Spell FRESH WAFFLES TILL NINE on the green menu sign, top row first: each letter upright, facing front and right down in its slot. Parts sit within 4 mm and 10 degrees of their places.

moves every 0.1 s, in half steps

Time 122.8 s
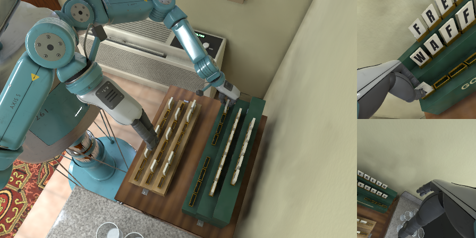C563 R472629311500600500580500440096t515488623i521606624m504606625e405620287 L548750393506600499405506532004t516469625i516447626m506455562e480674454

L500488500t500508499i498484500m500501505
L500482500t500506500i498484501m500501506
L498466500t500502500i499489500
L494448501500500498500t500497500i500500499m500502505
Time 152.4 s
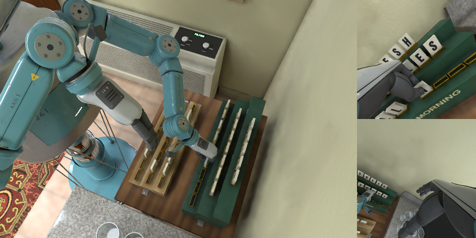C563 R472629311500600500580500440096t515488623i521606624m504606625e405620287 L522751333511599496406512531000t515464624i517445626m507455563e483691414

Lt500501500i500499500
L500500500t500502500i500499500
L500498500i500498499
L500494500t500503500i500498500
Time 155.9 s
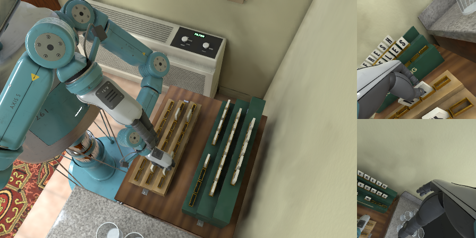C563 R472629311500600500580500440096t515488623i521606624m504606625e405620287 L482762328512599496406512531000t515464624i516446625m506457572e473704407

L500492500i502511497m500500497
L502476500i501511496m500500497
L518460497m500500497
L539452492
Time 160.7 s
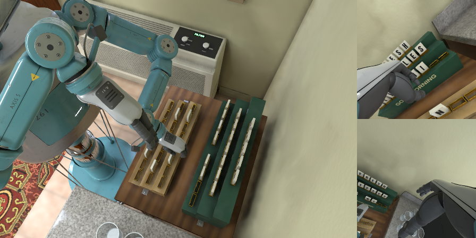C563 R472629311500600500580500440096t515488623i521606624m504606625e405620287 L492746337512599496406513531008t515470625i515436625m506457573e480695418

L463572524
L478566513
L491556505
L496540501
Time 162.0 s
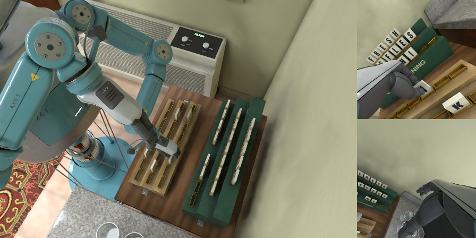C563 R472629311500600500580500440096t515488623i521606624m504606625e405620287 L487762340512599496406512531000t515463625i516441625m506456574e476701420

Lt500495500i501504500
Lt500497499i500502499
Lt501494498i501506498m500500498
Lt501490496i501510496m500500497
Lm500500497
L500496500t501489496i502511496m500500497
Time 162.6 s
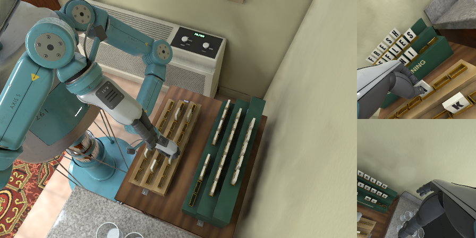C563 R472629311500600500580500440096t515488623i521606624m504606625e405620287 L487762340512599496406512531000t515461624i516443625m506456572e476701420

L502480500i502510497m500500497
L505460493m500500497
L515442482m500500497e520476485
L526428468e524470472
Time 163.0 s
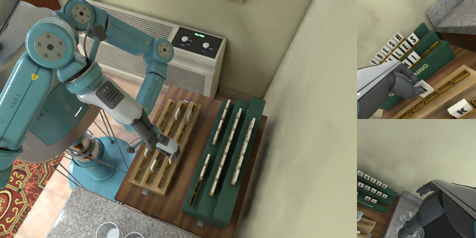C563 R472629311500600500580500440096t515488623i521606624m504606625e405620287 L488755339512599496406512531000t515461624i517443625m507456568e478699419

L538418454m500500497e525466462
L542414445e522464454
L548416440m500500497e519462449
L553424434e516464441
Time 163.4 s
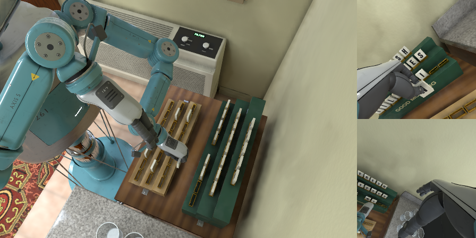C563 R472629311500600500580500440096t515488623i521606624m504606625e405620287 L497738328512599496406512531000t515461624i517443625m507456565e482691410

L558436429e511466436
L560462426m500499499e502472433
L555510431e489490437
L544554445e478510449
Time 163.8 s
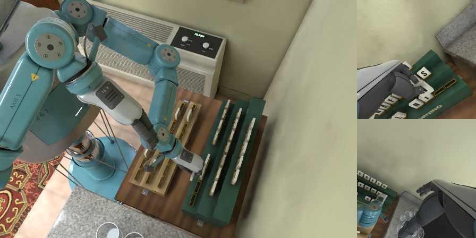C563 R472629311500600500580500440096t515488623i521606624m504606625e405620287 L509731313511599496406512531000t515461624i517443625m507455563e483686396

L526572470e477522467
L510570488e482524485
L502554498
L500534502
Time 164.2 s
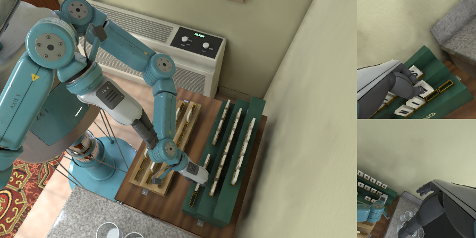C563 R472629311500600500580500440096t515488623i521606624m504606625e405620287 L512743309511599497406512531000t515461624i517443625m507455563e479690391

L500516502
hold
hold
hold
L498502500
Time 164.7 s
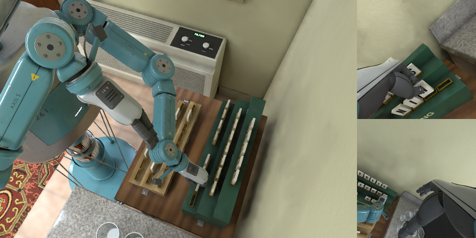C563 R472629311500600500580500440096t515488623i521606624m504606625e405620287 L513746309512599496406512531000t515461624i517443625m507455563e478691391

L498506500
L498510500
L500512500
L500512500
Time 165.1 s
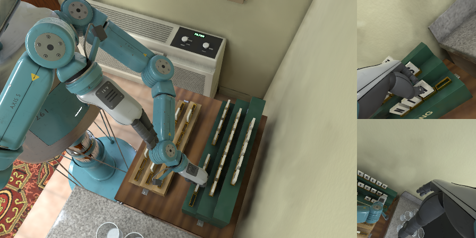C563 R472629311500600500580500440096t515488623i521606624m504606625e405620287 L512748309512599496406512531000t515461624i517443625m507455563e478691391

L500512500
L500512500t502490497
L500512500
hold
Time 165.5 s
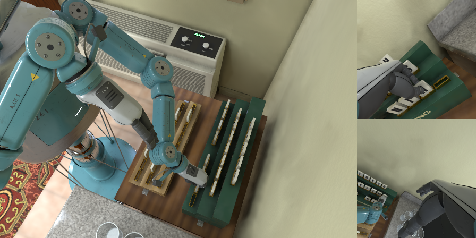C563 R472629311500600500580500440096t515488623i521606624m504606625e405620287 L512750309512599496406512531000t516461624i517443625m507455563e477692391

hold
hold
L500500500t501494498i500506498
L500502500t500499500i500501500
Lt500501500i500499500
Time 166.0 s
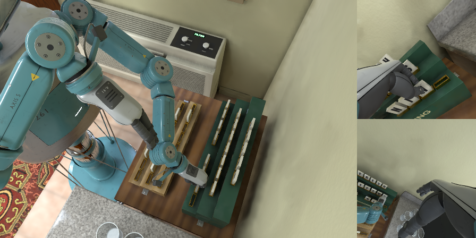C563 R472629311500600500580500440096t515488623i521606624m504606625e405620287 L512750309512599496406512531000t516462625i516443625m507455563e477693391

L500498500t500501500i500498500
L500496500t500502500i500498500
L502494500t500503500i500497500
L500488500t500507500i500495500m500500502
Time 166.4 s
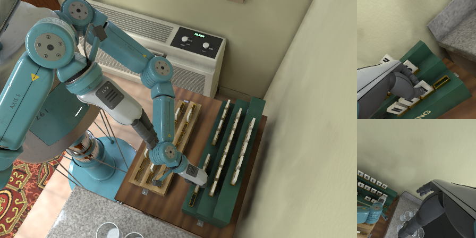C563 R472629311500600500580500440096t515488623i521606624m504606625e405620287 L512750309512599496406512531002t515464625i516440626m507455563e477692391

L500478500i499497500m500502507
L498460502m500501504
L493446507m500501506
L477438526m500500505e522480529
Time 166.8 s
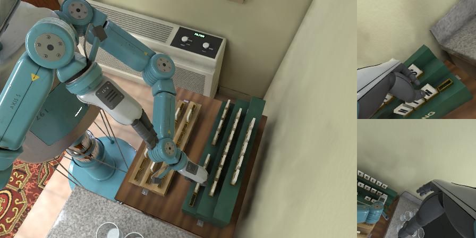C563 R472629311500600500580500440096t515488623i521606624m504606625e405620287 L512742309512599496406512531008t515470625i515437626m507457569e479690393

L460440546m499500505e525484547
L443458567e519494562
L433478579m500500502e512506567
L428498585e504514568
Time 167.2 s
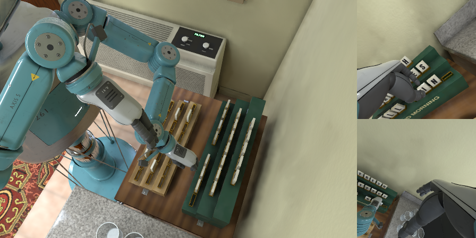C563 R472629311500600500580500440096t515488623i521606624m504606625e405620287 L501733322512599495406513531009t515470625i515437626m506457574e483689405

L426512586e497518565
L427524583e491520562
L427534583e487522561
L431544581e482522557
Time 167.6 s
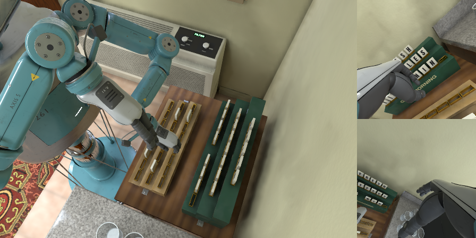C563 R472629311500600500580500440096t515488623i521606624m504606625e405620287 L488736337512599495406513531008t515470625i515437626m507457574e482693419

L433552579e478524554
L438560572e475526550
L441570567e471526547
L448580560e470526541
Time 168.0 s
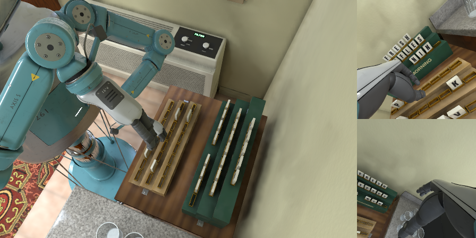C563 R472629311500600500580500440096t515488623i521606624m504606625e405620287 L473749355512599496406513531008t515470625i515437626m507457574e477698430

L457588549e468528531
L471588535e472526518
L483580519
L493566507
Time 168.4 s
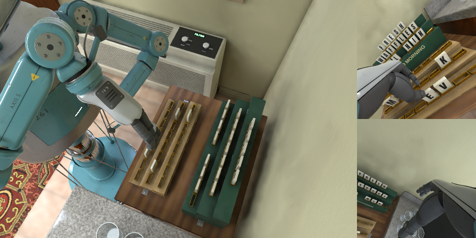C563 R472629311500600500580500440096t515488623i521606624m504606625e405620287 L466767362512599496406512531008t515470625i515437626m507457574e471703434

L498550502
L498528500
hold
hold
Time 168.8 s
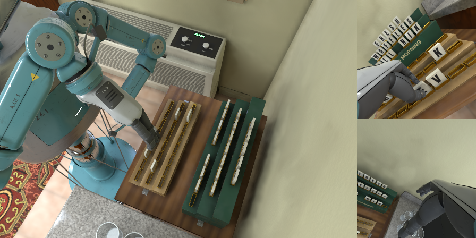C563 R472629311500600500580500440096t515488623i521606624m504606625e405620287 L466773363512599496406512531008t515470625i515437626m507457574e469705434

hold
Lt500493500i501505500
hold
Lt500494500i501506500
Lt500494500i500506500
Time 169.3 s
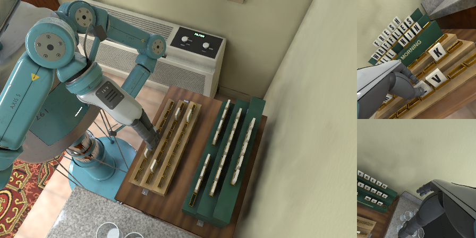C563 R472629311500600500580500440096t515488623i521606624m504606625e405620287 L466773363512599496406512531000t516464625i516442626m507457574e469705434

Lt499494500i500506500
Lt500497499i500503499
Lt500493497i501507497m500500498
Lt501489495i502510495m500500497
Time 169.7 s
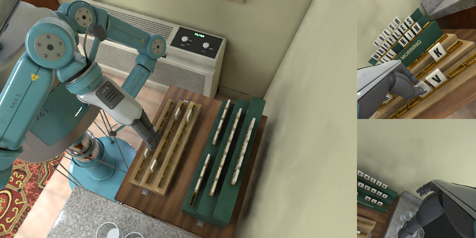C563 R472629311500600500580500440096t515488623i521606624m504606625e405620287 L466773363512599496406512531000t515463625i516444626m507457574e469705434

L500492500i502510496m500500497
L500474500m500500497
L504452497m500500497
L507430491m500500497e520478497
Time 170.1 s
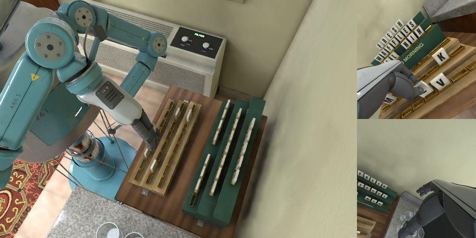C563 R472629311500600500580500440096t515488623i521606624m504606625e405620287 L466766362512599496406512531000t515462624i516444625m507457569e470704435

L512414482e526474486
L518404471m500500497e529476478
L526402458e529478463
L534406444m500500497e529476451
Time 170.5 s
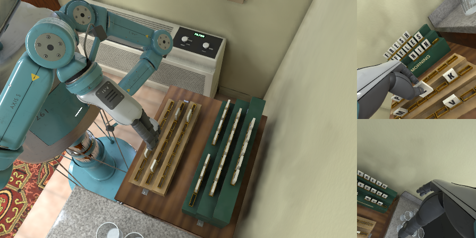C563 R472629311500600500580500440096t515488623i521606624m504606625e405620287 L469749357512599496406512531000t515462624i516444625m507456567e476699431

L541414435e526476442
L544422429m500499497e525476436
L547430422e522474432
L553438417e518472429
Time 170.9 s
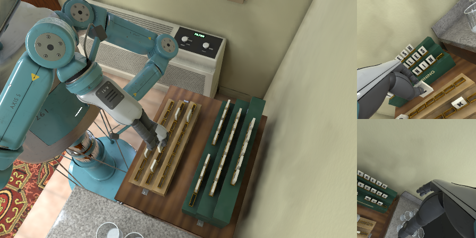C563 R472629311500600500580500440096t515488623i521606624m504606625e405620287 L480731340512599496406512531000t515462624i516444625m507455563e481694418

L556448413e512474428
L557460409e508474428
L557472407e501474427
L559482404e497476428
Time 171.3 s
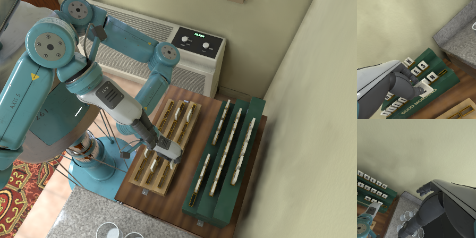C563 R472629311500600500580500440096t515488623i521606624m504606625e405620287 L492723321511599497406512531000t515462624i516444625m507455563e483688402

L561500404
L559520406
L554546415
L546570429
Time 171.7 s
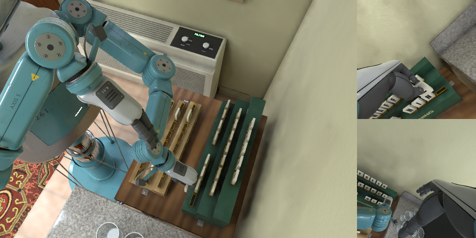C563 R472629311500600500580500440096t515488623i521606624m504606625e405620287 L504729302511599497406511531000t515462624i516444625m507455563e479685387

L533584451
L518580473
L508564489e480516485
L504548497e489510494
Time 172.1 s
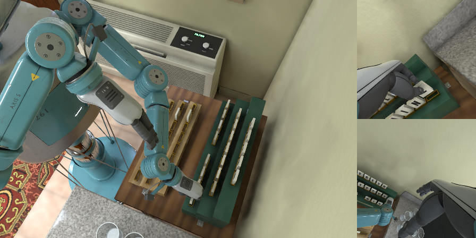C563 R472629311500600500580500440096t515488623i521606624m504606625e405620287 L507743296511599496406512531000t515462624i516444625m507455563e473689379

L502530500t502490497
hold
hold
hold
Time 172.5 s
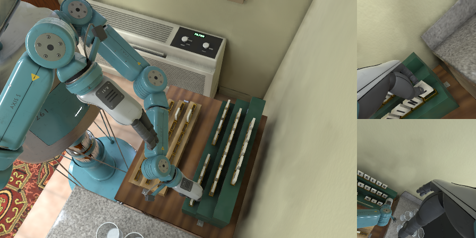C563 R472629311500600500580500440096t515488623i521606624m504606625e405620287 L507746296512599496406512531000t516462624i516444625m507455563e472690379

L498502502
L498506502
L498510500
L500512500
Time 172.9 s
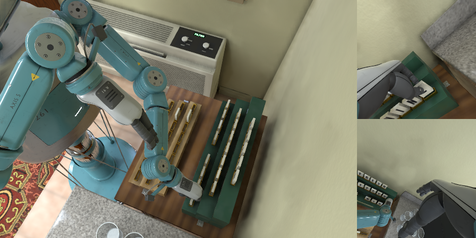C563 R472629311500600500580500440096t515488623i521606624m504606625e405620287 L507747296512599496406512531000t516462624i516444625m507455563e472690379

L500512500
L500512500
L498512500
L498512500
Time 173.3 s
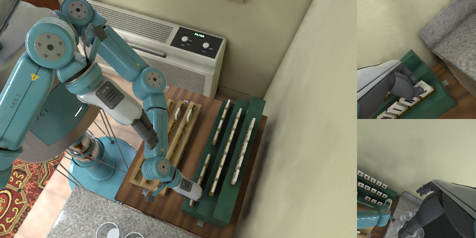C563 R472629311500600500580500440096t515488623i521606624m504606625e405620287 L507750297512599496406512531000t516462624i516444625m507455563e471691379

L500508500
hold
hold
L500500500t501491497i501509497
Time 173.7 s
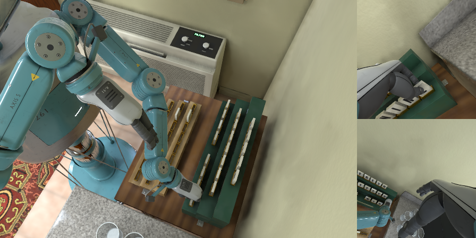C563 R472629311500600500580500440096t515488623i521606624m504606625e405620287 L507750297512599496406512531000t516462624i516444625m507455563e471692378

L500502500t501496499i501504499
Lt500501500i500499500
L500498500
L500496500t500502500i500499500
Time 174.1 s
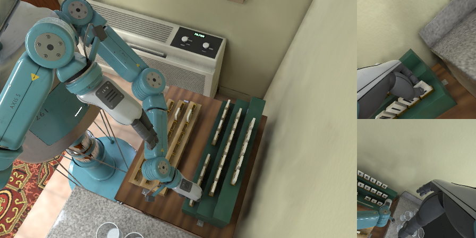C563 R472629311500600500580500440096t515488623i521606624m504606625e405620287 L507751297512599496406512531000t515464625i516442626m507455563e471692378

L500494500t500502500i500498500
L500486500t500504500i499496500
L500478500t500505500i499495500m500499503
L498462502m500501504
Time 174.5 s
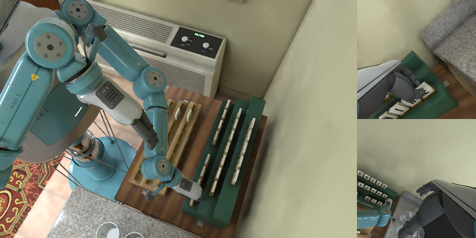C563 R472629311500600500580500440096t515488623i521606624m504606625e405620287 L507747297512599496406512531007t515468625i516438626m507455565e471691379

L493450507t500502500i500499500m500501508
L476444526t500506500i500494500
L456448545t500511500i500489500e529496546
L441464563t500514500i499486500m499500502e527504557
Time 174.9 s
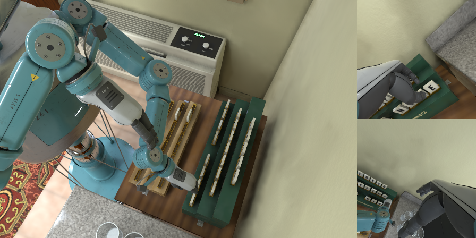C563 R472629311500600500580500440096t515488623i521606624m504606625e405620287 L501736303512599495406513531019t515477625i516429626m507456572e476689385

L430478573m499500502e519512560
L425490578m500500502e510520557
L425498578i500499500m500500502e506520554
L425506580
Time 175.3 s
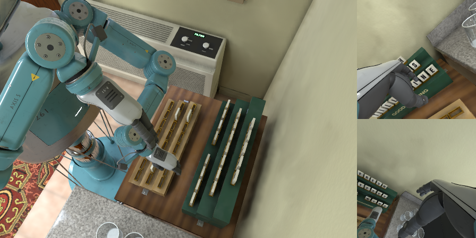C563 R472629311500600500580500440096t515488623i521606624m504606625e405620287 L485734319512599495406513531030t515484624i515422626m506456574e479693398

L427508578
L433508568
L442510559e494516529
L454510547
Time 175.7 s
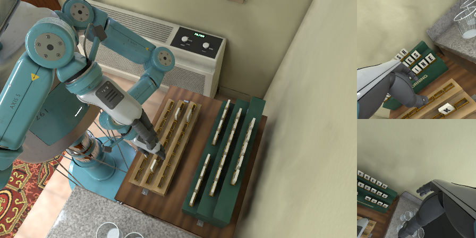C563 R472629311500600500580500440096t515488623i521606624m504606625e405620287 L473735332512599495406513531030t515484624i515422626m506456574e478697406

L467508535
L481504519
hold
hold
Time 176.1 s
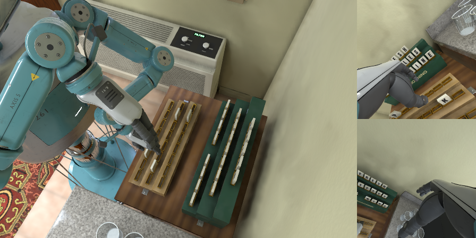C563 R472629311500600500580500440096t515488623i521606624m504606625e405620287 L469736336512599496406513531030t515484624i515422626m506456574e477699409

hold
hold
hold
hold
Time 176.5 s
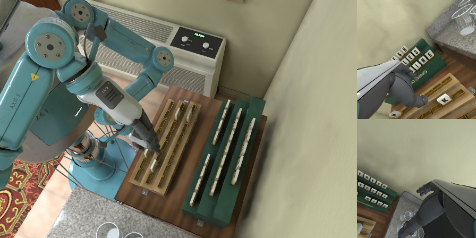C563 R472629311500600500580500440096t515488623i521606624m504606625e405620287 L469736336512599496406512531030t515484624i515422626m506456574e477699409

hold
hold
hold
hold
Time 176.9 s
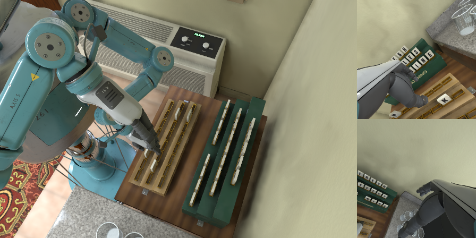C563 R472629311500600500580500440096t515488623i521606624m504606625e405620287 L469736336512599496406512531030t515484624i515422626m506456574e477699409

done
